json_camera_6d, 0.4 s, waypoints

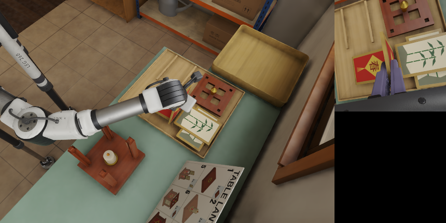R 52 -47 798, 19 -1 98, 82 56 -15, 4. Base. Camera 875, 4 -45 -89
{"arm": {"position": [0.052, -0.047, 0.798], "rotation": [0.547, -0.830, -0.113, 0.816, 0.558, -0.152], "gripper": 0.004}, "base": [0.000, 0.000, 0.000]}

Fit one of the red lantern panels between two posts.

{"arm": {"position": [-0.009, 0.005, 0.662], "rotation": [0.521, -0.847, -0.108, 0.819, 0.531, -0.218], "gripper": 0.000}, "base": [0.000, 0.000, 0.000]}
